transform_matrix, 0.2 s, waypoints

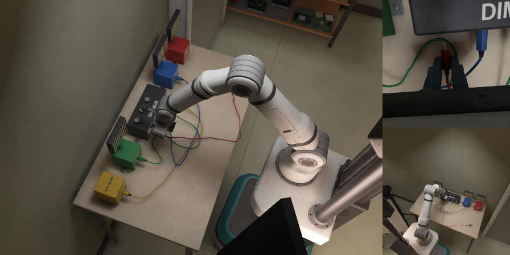R 603 82 57, 17 2 -99, 10 -99 0, 13. Base. Camera 228 683 1416, 18 -44 -88, -90 -43 3
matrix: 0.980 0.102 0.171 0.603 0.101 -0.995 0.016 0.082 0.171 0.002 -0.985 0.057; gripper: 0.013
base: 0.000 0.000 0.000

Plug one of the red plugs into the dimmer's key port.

matrix: 0.980 0.102 0.170 0.605 0.100 -0.995 0.016 0.083 0.171 0.002 -0.985 0.057; gripper: 0.000
